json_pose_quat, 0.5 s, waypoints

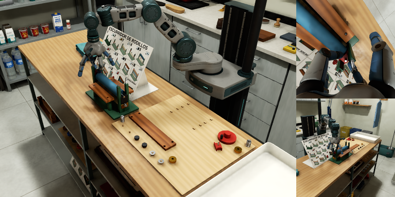R 634 -268 143, 0 0 -100, 2 -100 0, 26, tips 0 -22 156, 98 0 155, 0 22 157, -98 0 156. Base. Camera 1209 986 875, -48 -67 -56, -81 59 0
{"arm": {"position": [0.634, -0.268, 0.143], "rotation": [0.001, -1.000, -0.011, 0.001], "gripper": 0.026, "thumb": [0.000, -0.022, 0.156], "index": [0.098, 0.000, 0.155], "middle": [0.000, 0.022, 0.157], "ring": [-0.098, 0.000, 0.156]}, "base": [0.000, 0.000, 0.000]}

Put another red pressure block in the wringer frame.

{"arm": {"position": [0.635, -0.268, 0.157], "rotation": [0.001, -1.000, -0.006, 0.001], "gripper": 0.040, "thumb": [0.000, -0.029, 0.157], "index": [0.123, 0.000, 0.139], "middle": [0.000, 0.030, 0.157], "ring": [-0.121, 0.000, 0.140]}, "base": [0.000, 0.000, -0.001]}
